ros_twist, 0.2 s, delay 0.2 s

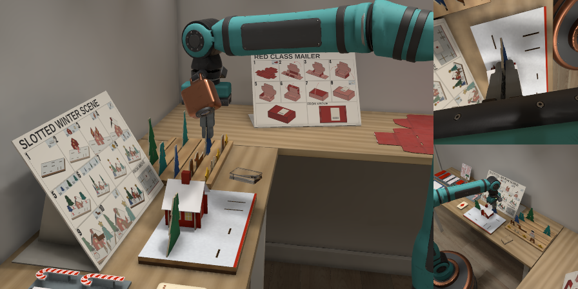R 598 -44 195, -2 -1 -100, -97 -25 2, 3. Base. Camera 104 933 548, 41 -85 -33, -90 -43 0

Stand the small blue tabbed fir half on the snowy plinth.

twist: {linear: {x: -0.121, y: 0.207, z: -0.012}, angular: {x: 0.00, y: 0.00, z: 0.00}}
gripper: {position: 0.000}
cmd_vel: {linear: {x: 0.000, y: 0.000}, angular: {z: 0.00}}
